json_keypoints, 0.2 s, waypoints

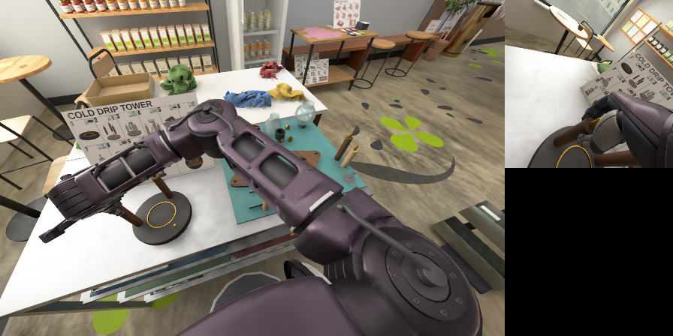R 470 203 956, 0 0 -100, 95 31 0, 19, tips 11 24 104, 20 55 105, 5 55 105, -8 34 49, -18 33 45. Base. Head -28 52. Camera 119 -35 1394, 55 -29 -78, -46 -89 0
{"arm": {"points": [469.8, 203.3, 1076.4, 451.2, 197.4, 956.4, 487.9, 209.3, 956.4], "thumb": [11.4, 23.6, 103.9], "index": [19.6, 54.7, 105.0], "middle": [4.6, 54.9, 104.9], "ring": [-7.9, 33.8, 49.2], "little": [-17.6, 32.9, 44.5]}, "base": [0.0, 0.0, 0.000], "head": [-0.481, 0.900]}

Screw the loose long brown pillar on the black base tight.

{"arm": {"points": [469.3, 204.5, 1076.8, 450.3, 195.6, 956.8, 488.0, 212.3, 956.7], "thumb": [11.4, 21.0, 103.9], "index": [19.6, 57.2, 105.0], "middle": [4.6, 57.9, 104.9], "ring": [-7.9, 33.8, 51.0], "little": [-17.4, 32.9, 45.3]}, "base": [0.0, 0.1, 0.000]}
